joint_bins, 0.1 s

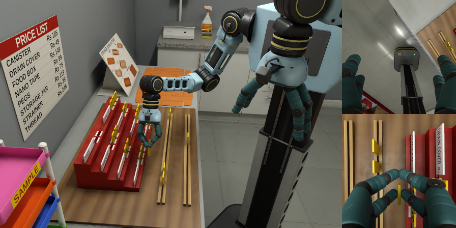R joints -2 20 10 105 37 -88 47, 456 -313 140, 30 25 -92, 64 -77 0, 0, tips 19 -6 130, 19 6 130, -19 9 130, -19 -9 130. L joints 118 25 -104 70 -66 97 -46, 539 134 491, 0 0 -100, 0 -100 0, 112, tips 19 66 131, 19 -66 131, -19 -66 131, -19 66 131. Torso joints 907. Base. Camera 1027 304 774, -64 -57 -51, -68 73 4

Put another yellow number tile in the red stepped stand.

141 133 128 114 131 126 123 0 128 128 128 128 128 128 128 128 128 128 128 128 128 128 128 128 128 128 128 255 128 128 128 128 128 128 128 128 128 128 128 128 128 128 128 128
